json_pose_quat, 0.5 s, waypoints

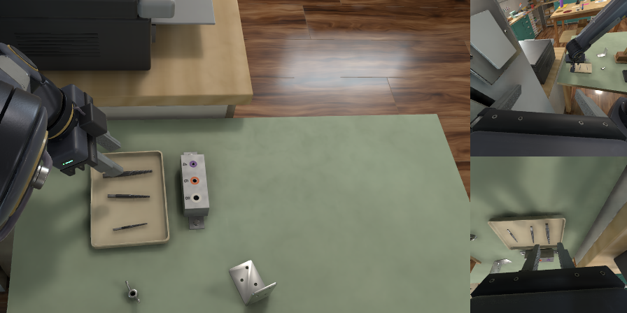R 411 -387 64, 10 -50 -86, 98 20 0, 34. L 363 21 343, 48 -72 -51, -88 -38 -29, 110. Camera 5 -479 765, 51 -12 -85, 1 -99 14
{"right": {"position": [0.411, -0.387, 0.064], "rotation": [0.206, 0.608, 0.748, -0.169], "gripper": 0.034}, "left": {"position": [0.363, 0.021, 0.343], "rotation": [0.156, 0.685, -0.532, 0.472], "gripper": 0.110}}

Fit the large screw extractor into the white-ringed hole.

{"right": {"position": [0.411, -0.388, 0.021], "rotation": [0.207, 0.608, 0.748, -0.168], "gripper": 0.022}}
